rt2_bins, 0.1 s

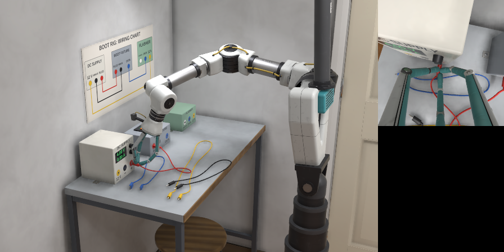R 668 101 48, 37 11 -92, -21 -96 -20, 4, tips 0 -10 197, 2 1 197, -11 4 198. Base. Camera -356 1669 914, 42 -83 -36, -89 -45 -1

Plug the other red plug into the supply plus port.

0 129 128 128 128 128 128 255 128 126 129 130 129 129 126 129 129 128 128 128
